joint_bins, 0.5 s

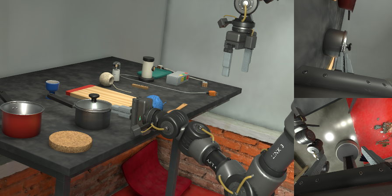R joints 145 -7 -134 104 -28 43 -157, 457 -9 241, 0 0 -100, 0 -100 0, 110. L joints 21 -3 -13 90 23 -23 84, 733 216 73, 99 13 -4, 4 0 100, 1. Torso joints 654. Camera -240 1331 555, 58 -76 -28, -77 -63 11

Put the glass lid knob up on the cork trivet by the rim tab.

128 128 128 128 128 128 128 255 130 127 128 134 129 128 125 0 128
